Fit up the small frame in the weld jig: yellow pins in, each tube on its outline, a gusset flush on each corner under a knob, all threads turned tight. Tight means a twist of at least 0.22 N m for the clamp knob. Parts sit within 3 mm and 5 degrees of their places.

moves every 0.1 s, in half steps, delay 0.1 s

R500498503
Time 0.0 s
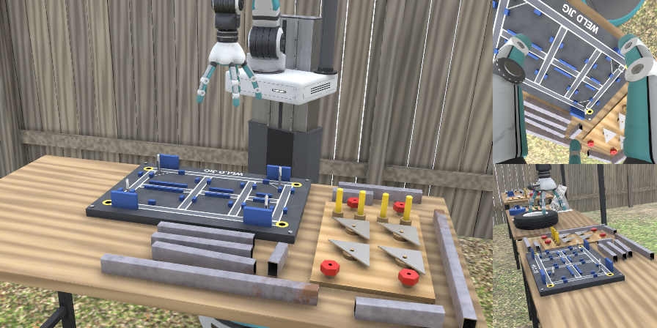C520 R485573593500600500580500440158t500410647i585472647m553573647r447573647l415472647e510463679

Ri502499499l498499499
Ri510497495l490497495
R498498503i519494489l481494489
Ri518494489l482494489
Ri516495489l484495489
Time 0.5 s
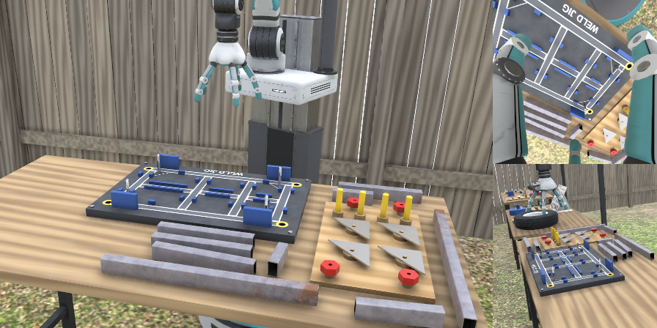C520 R485573593500600500580500440158t500410647i601467638m553573647r447573647l399467638e510463679

Ri512496491l488496491
hold
hold
R502498504
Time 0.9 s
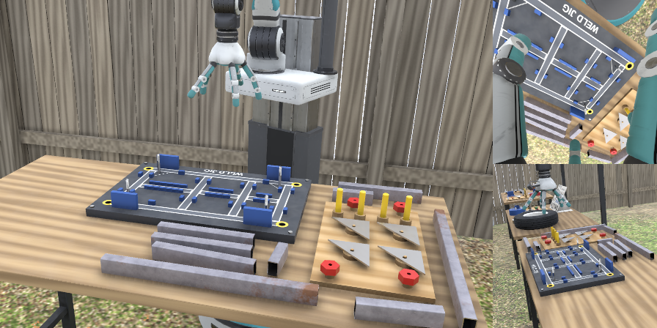C520 R485573593500600500580500440158t500410647i613463629m553573647r447573647l387463629e510463679

R511498498t500504500m498497500r502497500
R522498493t500507500m496494500r504494500
R533498489500502500500t500510500m494492500r506492500
R540498485500504500500t500510500m494492500r506492500
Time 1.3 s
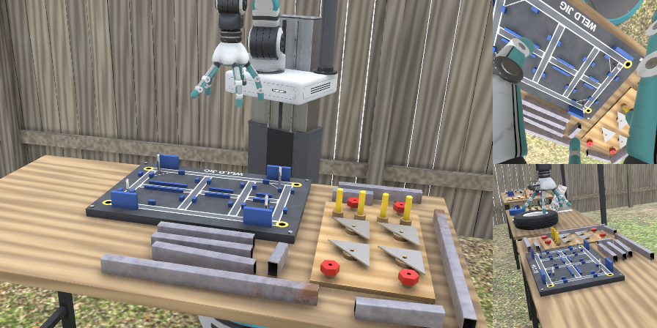C520 R490573591500600500580500440149t500417647i613463629m548567647r451567647l387463629e511463679

R547500482500506500500t500509500m494492500r506492500
R554500479498510499500t500507500m494492500r506492500
R559500476498514499500t500505500m494491500r506491500
R562500475500516500500t500505500m494491500r506491500
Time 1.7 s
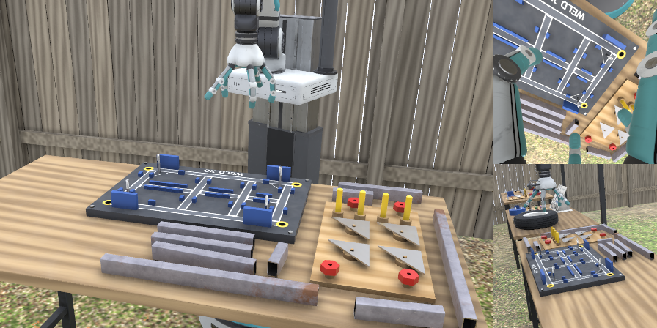C520 R501574586500600500575500434126t500428647i613463629m541557647r459557647l387463629e513464675

R561502477500518500500t500506500m494491500r506491500
R561504477498520499500t500507500m493491500r507491500
R562504475498520499500t500508500m493491500r507491500
R562504475500520500500t500508500m493491500r507491500
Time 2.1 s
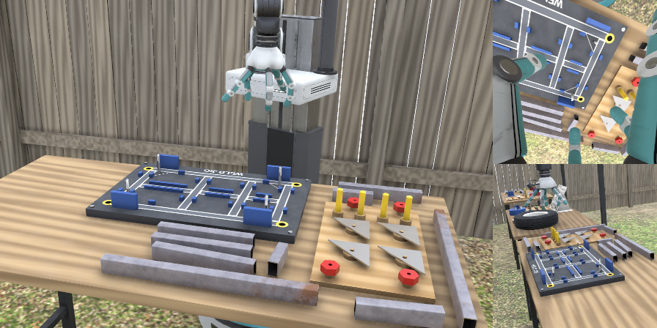C520 R515575579499600500564500423102t500436647i613463629m533546647r467546647l387463629e517465670

R562504475500520500500t500508500m493491500r507491500
R559504476498520499500t500508500m493491500r507491500
R559506476498518499500t500508500m493490500r507490500
R561508477500518497500t500509500m493490500r507490500
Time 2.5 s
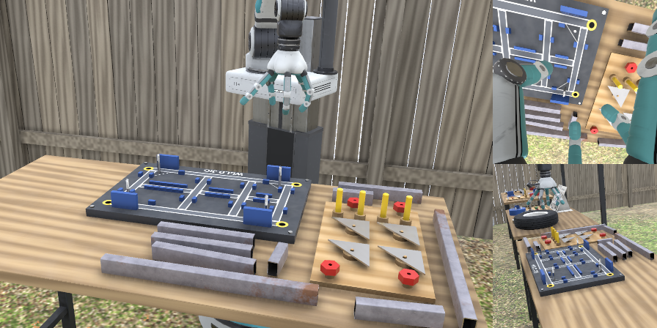C520 R529576573499600500552501415078t500446647i613463629m525535647r475535647l387463629e521468664

R562508475500520497500t500510500m493490500r507490500
R560508474498520499500t500511500
R559510476500520500500t500511499m496495499r504495499
R561512477500520500500t500511499m497496499r503496499
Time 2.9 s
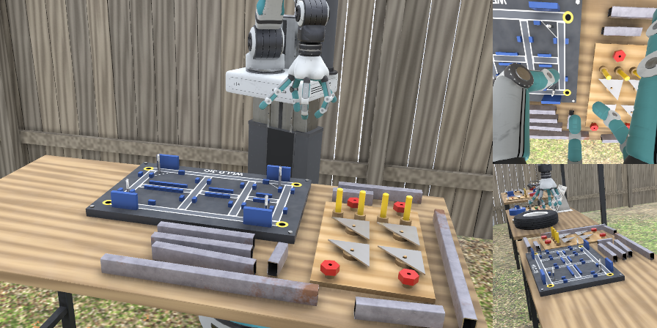C520 R542579567499600500538501407054t500459647i613463629m519526647r481526647l387463629e525472657

R561514477498518499500t500511500
R558514477498518499500t500503499m498497499r502497499
R558516477498520499500t500512495i498501502m492489495r508489495l502501502
R558518477498520499500t500502500i500501500m500500501r500500501l500501500
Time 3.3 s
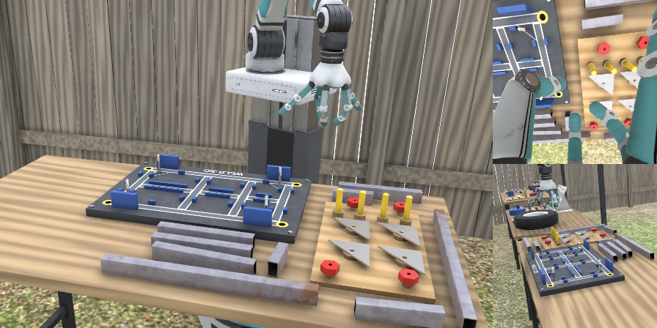C520 R556582561500600500524500403039t500469645i613463629m515521645r485521645l387463629e531477651

R558520477500520500500t500501501i500500499m502502501r498502501l500500499
R556522476500520500500i501500499m503504502r497504502l499500499
R558524477498518499500t500509496i498500502m495493496r505493496l502500502
R555526478498518499500t500500501i501500500m501501501r499501501l499500500
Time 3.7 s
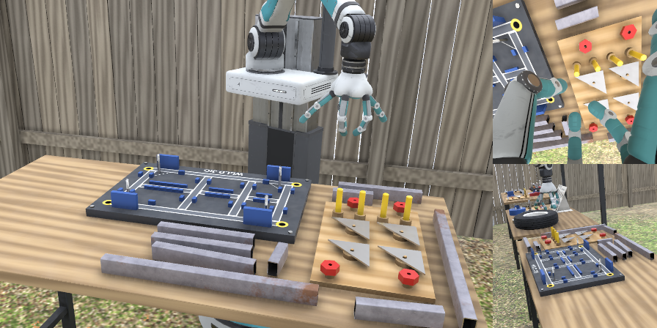C520 R569588555499600500509500400036t500472645i613464629m515521645r485521645l387464629e537485644

R554530479498520499500t500501500i499500500m500499500r500499500l501500500
R551532480498520499500t500496502i501500499m503505502r497505502l499500499
R550536482498520499500t500499501m502503501r498503501
R547540482498520499500t500499501
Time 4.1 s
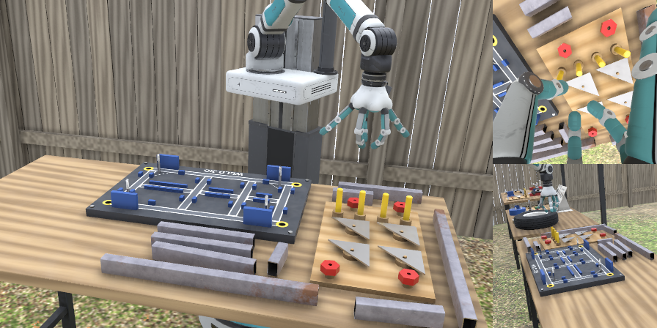C520 R580595550500600500493500400039t500472646i610464632m516522646r484522646l390464632e544494637

R544544482500518500500i503499497l497499497
R540548485500516500500
R534552487498514499500
R529554491498512499500
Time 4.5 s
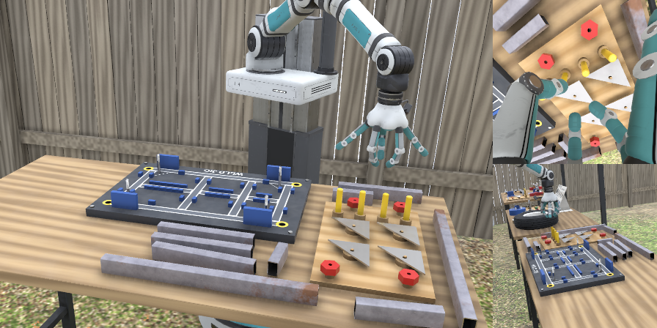C520 R589607545499600500481500402040t500472646i611464631m517523647r483523647l389464631e550505632

R519554494498508499500
R511550498498504499500
R506540499
R502532501
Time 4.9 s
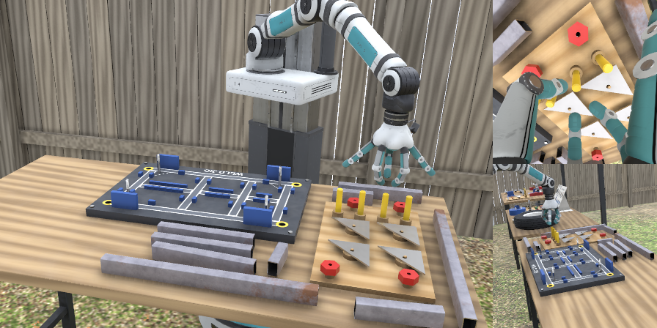C520 R593618544500600500477500403041t500472646i611464631m517523647r483523647l389464631e552513628

R500524503
R499516504
hold
hold
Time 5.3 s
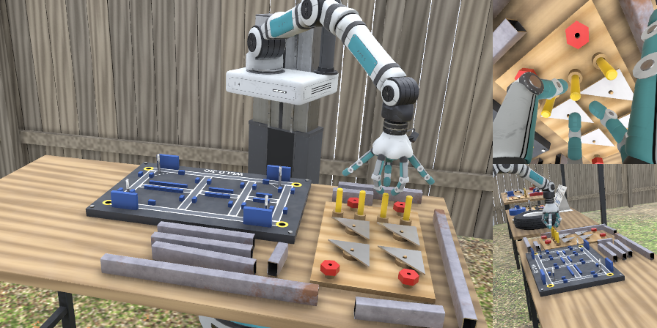C520 R593622544500600500477500403041t500472646i611464631m517523647r483523647l389464631e553515628

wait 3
R499496504
R498496506
hold
hold
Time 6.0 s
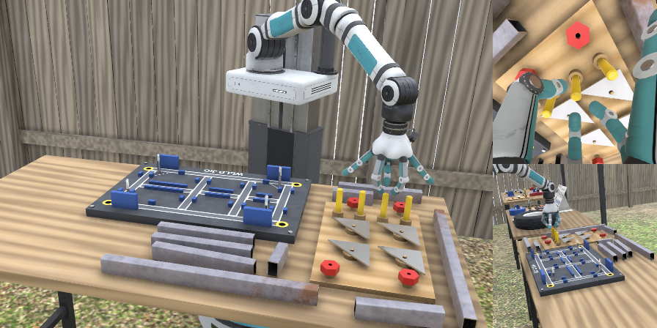C520 R593622544500600500477500403041t500472646i611464631m517523647r483523647l389464631e552514628

hold
R498504499t500503500i502499498m498498500r502498500l498499498
R498514496500502500500t500506500m496495500r504495500
R498520499t500509500m494492500r506492500
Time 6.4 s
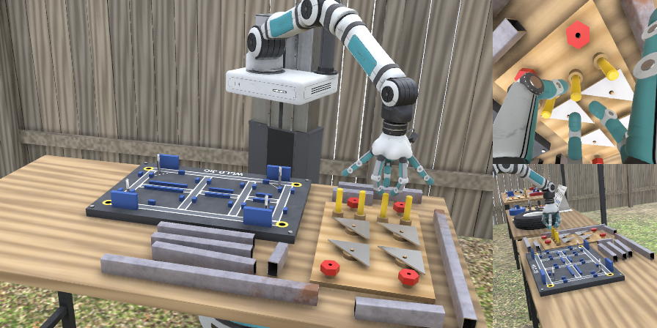C520 R592623544500600500476500403036t500474647i612464630m515521647r485521647l388464630e553516627

R499522502t500511500m493491500r507491500
R499518502t500511500m494491500r506491500
R499516502t500508496i499500500m495493496r505493496l501500500
Rt500501500i500500499m499498500r501498500l499500499
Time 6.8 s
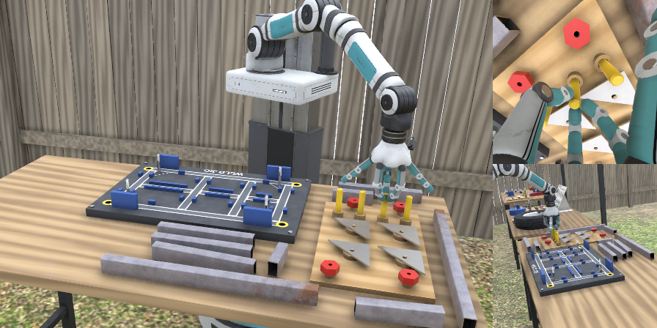C520 R592628543500600500476500403013t500486646i612464630m509512647r491512647l388464630e553519626

R499502504t500505497m497496497r503495497l499500499
Rt500517491i500500499m491488492r509488492l501500500
Rt500527481i498500501m485480483r515480483l503501503
R499498502t500529478i496501503m483477481r517477480l505502504
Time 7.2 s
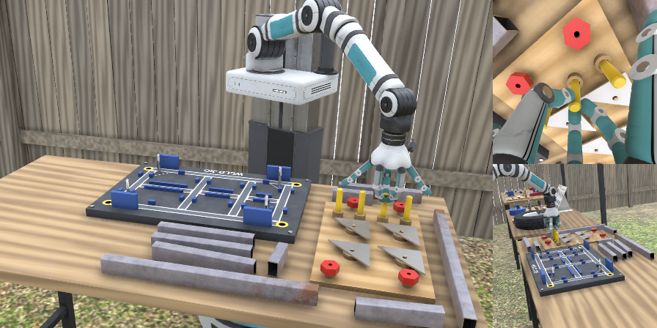C520 R592629543500600500476500403010t500488645i606465635m508511646r492511646l393465634e553519626

Ri496501503m484478482l505502504
Rt500526480i498501502m484479482r517478481l505501504
Rt500524482i499501501m486481484r515480483l506502504
R499494504t500519488i499501501m488485489r512484488l506502504
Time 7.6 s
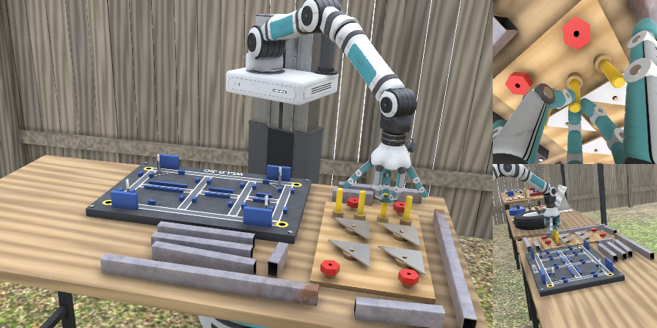C520 R592629543500600500476500403009t500488645i601467640m508510646r492511646l398467639e553520626

R500484503t500517489m489487490r512485489
R499466502l504501502
R497440505l504501502
R491424513t500517489r511486489l504501502
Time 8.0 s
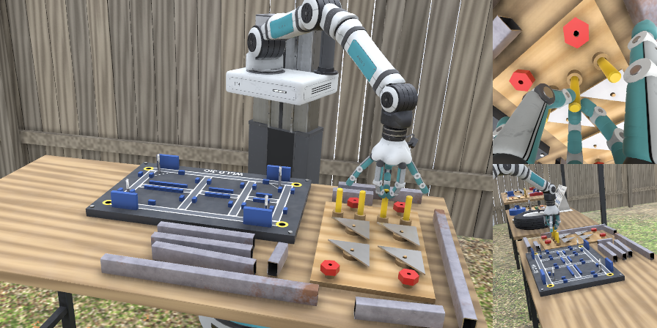C520 R592622543500600500476500403010t500488645i599468641m508511646r492511646l404469642e552515627

R469432537500496500500t500518489r512485489l504501502
R444454561500492500500t500520486m487484487r513483486l504501502
R428470577500488500500t500523484m486483486r515481485
R420482585502484501500t500522484r514482485l503501501
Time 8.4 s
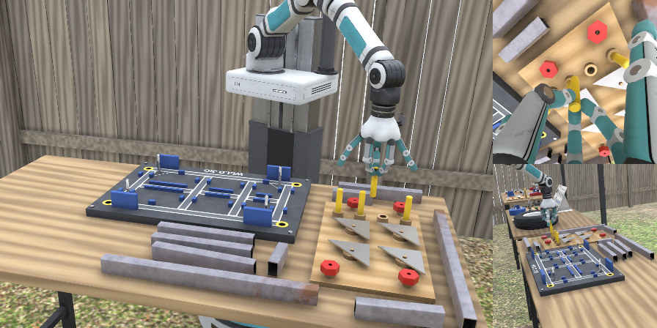C520 R582611555500600499481499402010t500488645i599468641m508510646r492511646l409470644e546496636

R417490589502482501500t500522485
R417496589502484501500m486484486
R418500591502484501500
R418506591500482500500
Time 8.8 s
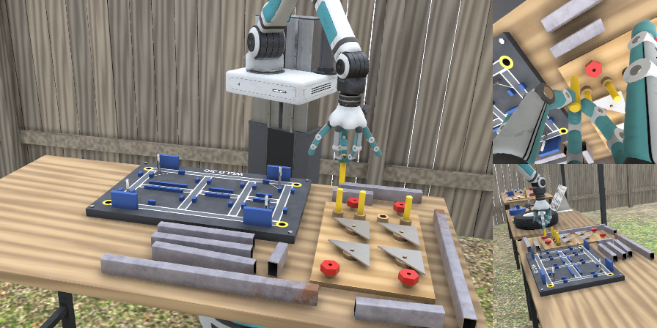C520 R563611574500600500494500400010t500488645i599468641m508511646r492511646l411471645e537481647

R419510590500482500500
R419516587502482501500
R426524580502486501500
R435534571502490501500
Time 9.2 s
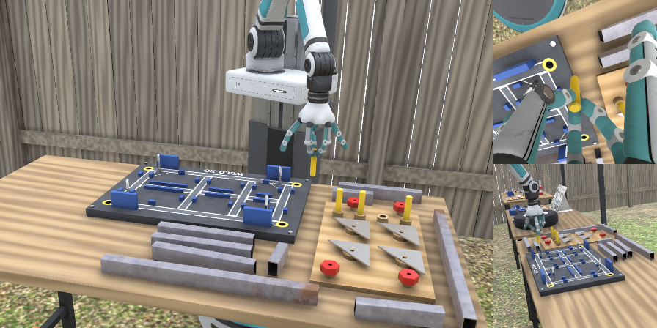C520 R546615593501600500507500400010t500488645i599468641m508511646r492511646l411471645e529474656

R455538549500494503500
R477536525
R493524510
R498508503500500500500
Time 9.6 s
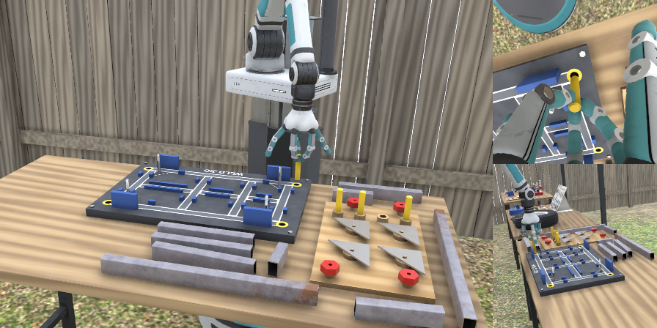C520 R540623599499600500510500400010t500488645i599468641m508511646r492511646l411471645e528475654

hold
hold
hold
R499500502
R499506502
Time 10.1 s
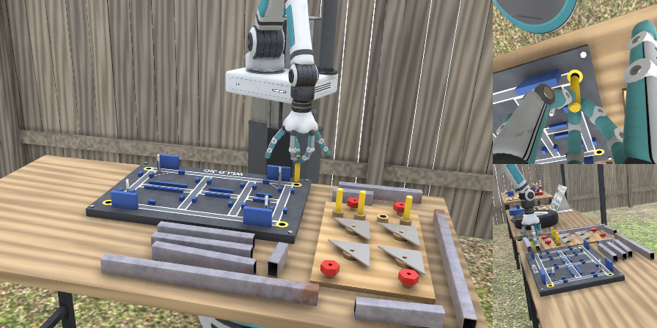C520 R540623599500600500510500401010t500488645i599468641m508511646r492511646l411471645e528475654

R499508504498500499500
R499508504
R499508502
R499510502
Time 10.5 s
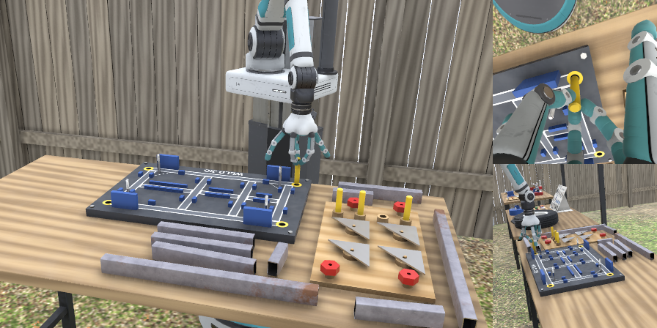C520 R540625600500600499510499401010t500488645i599468641m508511646r492511646l411471645e528476652

R499508502
R500508503
R500508503t500521486m486485487r515482485
R500510503
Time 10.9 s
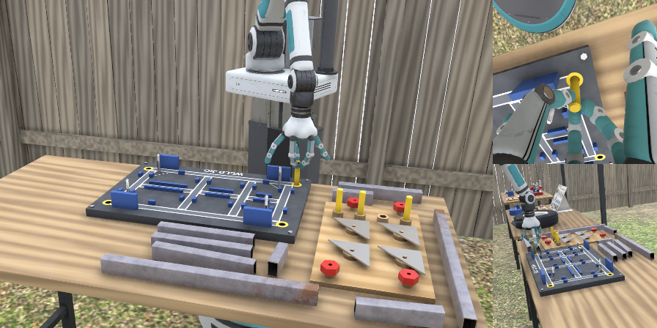C520 R540628599500600499510499401010t500488645i599468641m508511646r492511646l411471645e528477650

R499508502
R499508502
R498506503
hold
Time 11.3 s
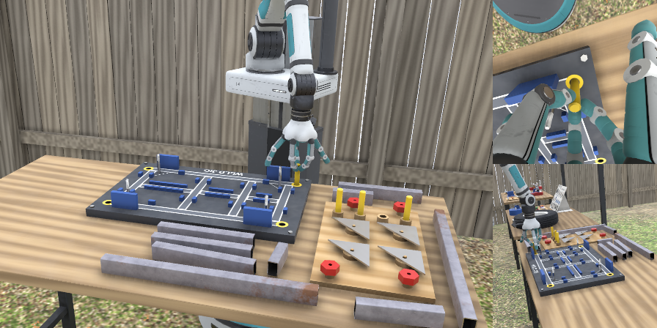C520 R540630599500600499510499401010t500488645i599468641m508511646r492511646l411471645e529478648

hold
hold
R500502503t500516490m489489491r512487490
Rt500505497m496496497r504495497
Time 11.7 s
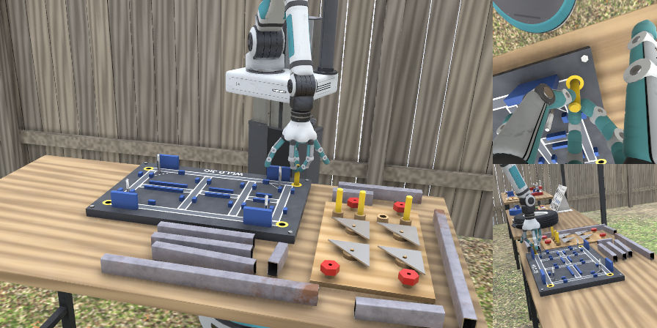C520 R540630599500600499510499401010t500488646i599468641m508511646r492511646l411471645e529478648

Rt500499500m500501500r499500500
hold
Rm500501500r500501500
Rt500500499m501501500
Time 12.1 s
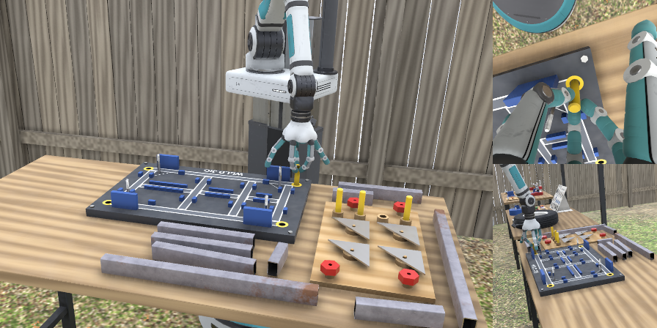C520 R540631599500600499510499401014t500486646i599468641m508512646r490512647l411471645e529479648

R499498502t500497499m502502499r499502499
R499494502t500492500i504498497m505506500r496506499l492498496
R499482502t500488500i506498496m506508500r494509499l485495491
R498466503t500489501i511496491m506509501r494509500l484495490
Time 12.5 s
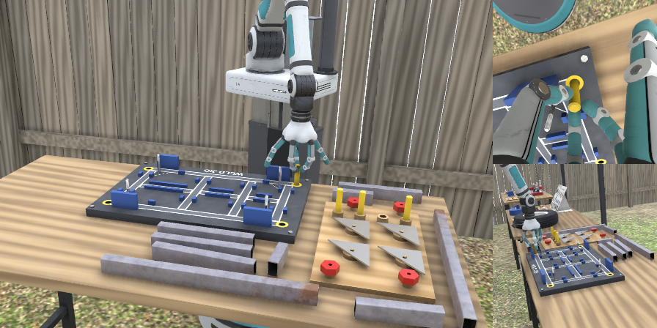C520 R540629599500600499510499401026t500479646i602467639m512517646r487517646l404469642e529478649

R500440503i508497493r496506501l486495490
R509422494t500497501i507498494l491497493
R536426469500496500500l493498494
R567444444500492500500m501501500
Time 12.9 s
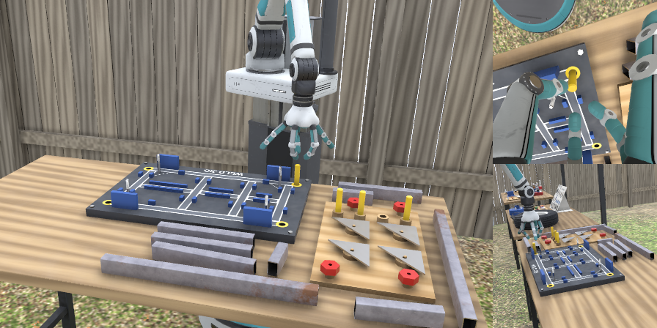C520 R545613595500600499512499401040t500472647i608465633m516523647r483523647l389464631e528472658

R585464428500488500500i504499496
R589478423500486500500
R590486422501484498500
R589492423501484498500
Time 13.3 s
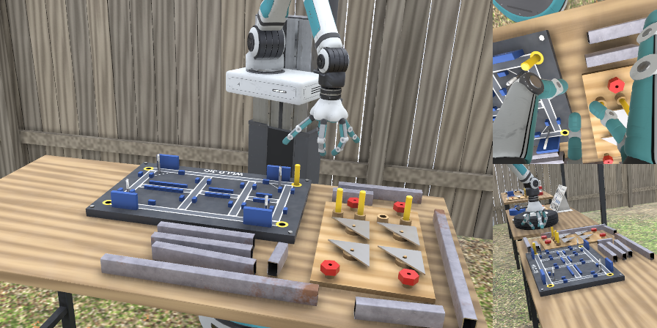C520 R563609579500600500521500402041t500472647i608465633m517523647r483523647l388464629e536478651

R589496423500484500500
R589500423498484499500
R592504423498484499500
R589508423498486499500
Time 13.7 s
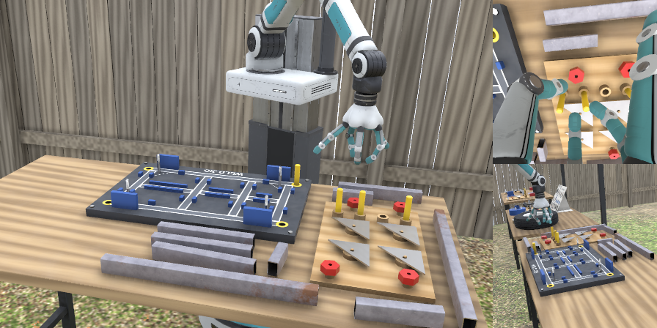C520 R585610559500600501534501406041t500472647i608465634m517523647r483523647l388464629e546492640

R583512429498486499500
R576514434498486499500
R568518443498490499500
R556524452498494499500
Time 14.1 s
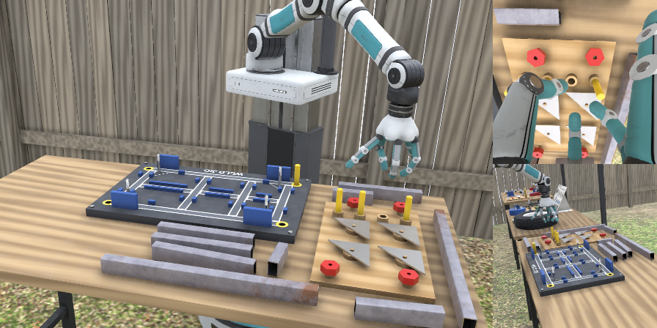C520 R600613546499600501542501409041t500472647i608465634m517523647r483523647l388464629e555513630

R546526459498496499500
R530530475
R513532489
R503520500
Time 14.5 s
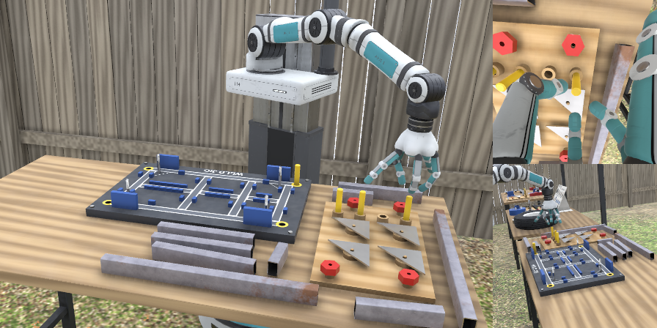C520 R607621540499600501544501410041t500472647i608465634m517523647r483523647l388464629e559530626

hold
R499496504498498499500
hold
hold
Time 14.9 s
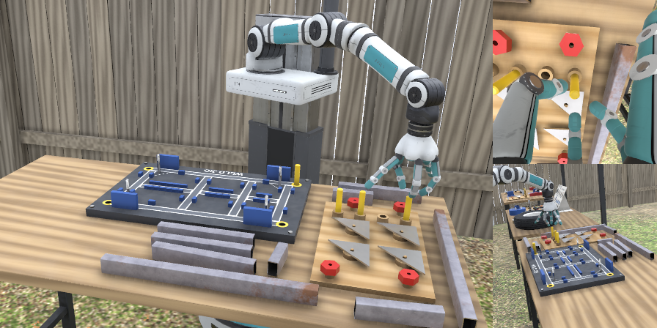C520 R607621540500600500544500410041t500472647i608465634m517523647r483523647l388464629e559530626

R499506502t500501500i505498495m499499500r501499500
R496516502500502500500t500505500m497496500r503496500
R496522502t500508500m495493500r505493500
R498522503t500510500m494491500r506491500
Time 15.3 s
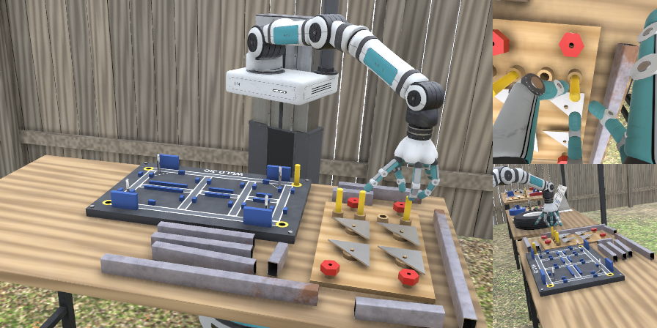C520 R607626540500600500544500410030t500478647i609465632m514519647r487519647l388464629e559532625

R499520504t500511500m493490500r507491500
R499516504t500504498i503499497m498496498r503497498
Rt500514492i501500499m492489493r508489493l503501503
R498502503t500502500i503499497m498498500r502497500l499500500
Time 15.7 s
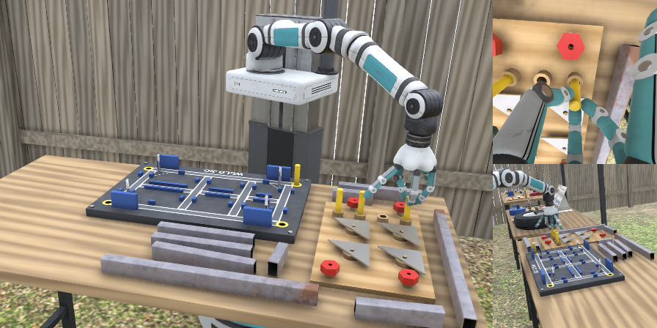C520 R607629540500600500544500410012t500487644i609465633m508511645r492512645l389464630e559535625

Rt500504498i503499497m497496498r502496498l500500501
Rt500515490i501500499m491488491r509488491l504501503
Rt500526479i498501502m485480481r515480481l506502505
Rt500527478i495501504m485479481r515479481l507502506
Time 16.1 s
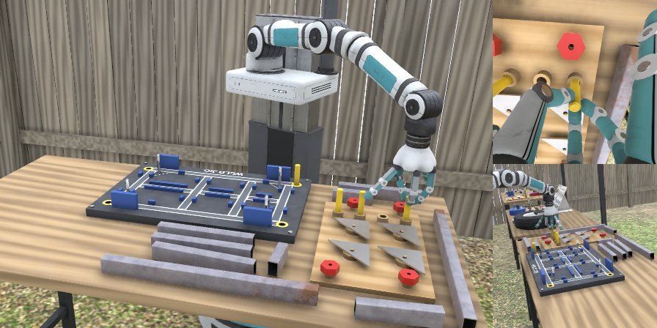C520 R607629540500600500544500410009t500487644i607465634m507510645r493510645l393466635e559535625

Rt500527479i495501504m485479482l504501503
Rt500526480i495501504l503501502
R499494504
R498484503i497501502l501500500
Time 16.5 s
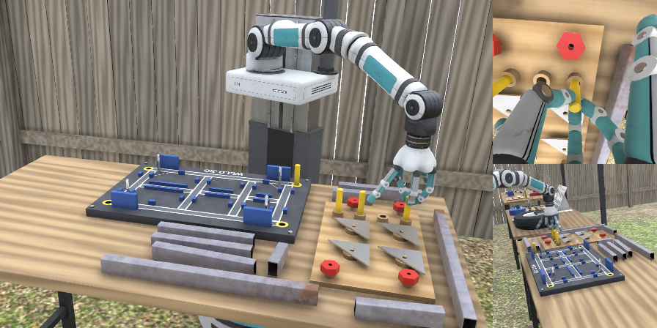C520 R607629540500600500544500410009t500488644i602467638m507510645r493510645l402468641e559535625

R498470503
R498448503
R492428501i497501502m486479482
R456428500500494500500
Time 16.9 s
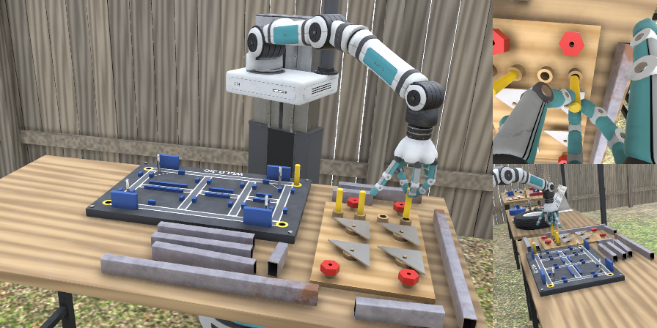C520 R606619539500600500544500410009t500488644i600467640m507510645r493510645l405469643e558528626

R416444497500486500500
R393464495500478500500
R387480493500472500500
R385488492500470500500
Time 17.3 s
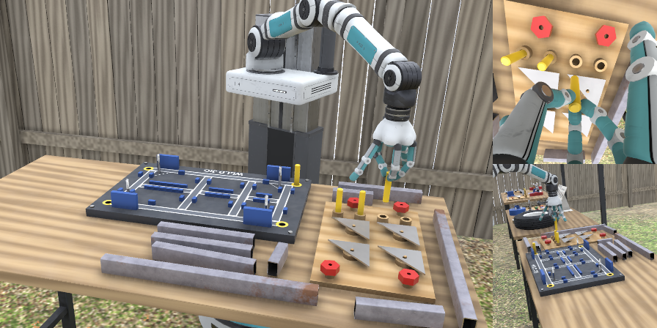C520 R585611538500600500557500418009t500488644i597468642m507510645r493510645l405469643e548512627

R385492492500470500500
R387496493500470500500
R387500493499468502500
R387504493499468502500
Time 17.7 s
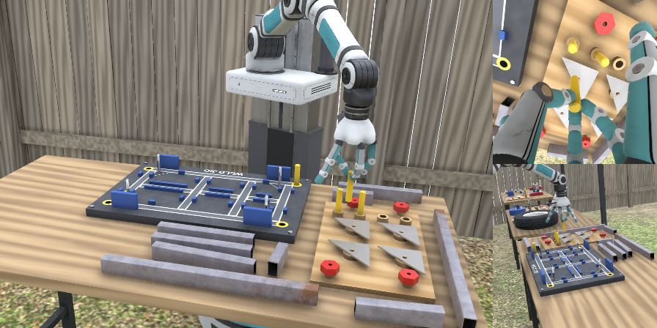C520 R560611536501600500575500434009t500488644i597468642m507510645r493510645l405469643e536506626

R387508493500470500500
R387514493502470501500
R390518493499470502500
R403528495499478502500
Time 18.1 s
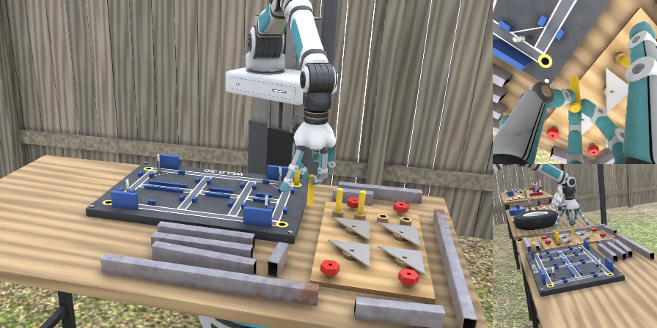C520 R535614533501600500588500453009t500488644i597468642m507510645r493510645l405469643e525505625

R421534498500486500500
R451534500500492500500
R479530502
R496518502
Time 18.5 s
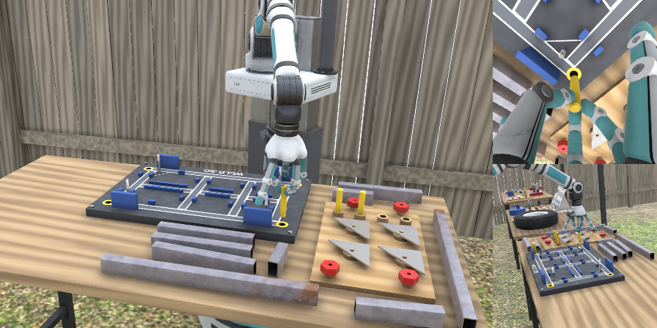C520 R523622533501600500591500459009t500488644i597468642m507510645r493510645l405469643e520510622

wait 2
R499496504
hold
R499500504498500499500
R501506506497500498500
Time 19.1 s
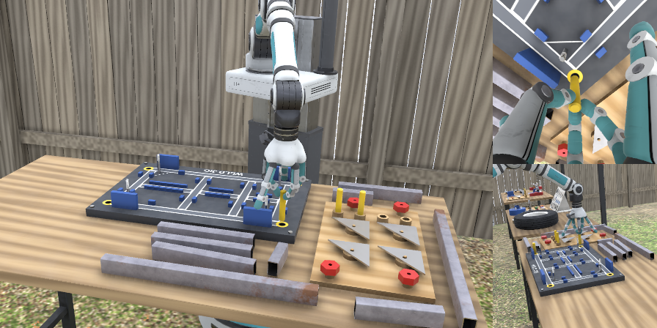C520 R523623533500600500591500459009t500488644i597468642m507510645r493510645l405469643e519510622

R502508504
R500508503
R499508502
R499508502
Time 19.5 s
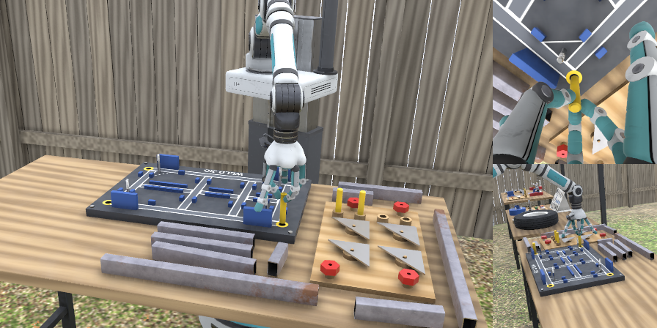C520 R523626533501600499591498459009t500488644i597468642m507510645r493510645l405469643e519511621

R500508503
R500508503
R499506504
R499506504
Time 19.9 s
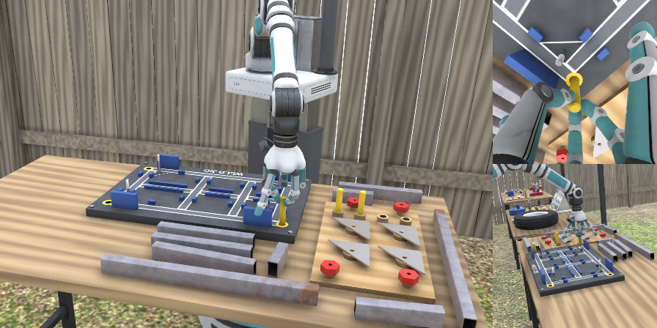C520 R523628533501600499591498459009t500488644i597468642m507510645r493510645l405469643e519512621

R499508504
R499508502
R499506502
hold
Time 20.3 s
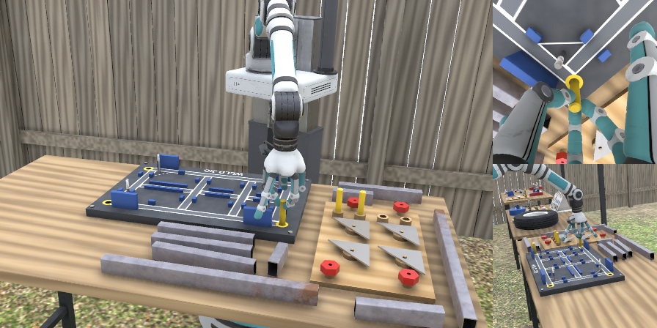C520 R523631533501600499591498459009t500488644i597468642m507510645r493510645l405469643e519514620

hold
R499500504t500519488m490484488r511485488l497499498
Rt500506497m497495497r503495497l499500499
Rt500499500m500501500r500501500l499500500
hold
R500502503t500500499m500500499r500500499l498499499
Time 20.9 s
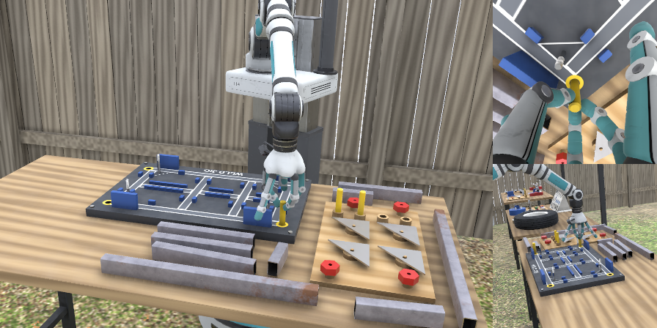C520 R523631533501600499591498459012t500486645i597468642m508512645r492512645l406470644e519514620

Rt500500499m501500499r499500499
R499498504t500496500i503499498m503504500r497503500l497499498
R499492504t500490501i507498495m506508501r494508501l492498495
R499482502t500485502i511497492m508511502r492511502l488496491
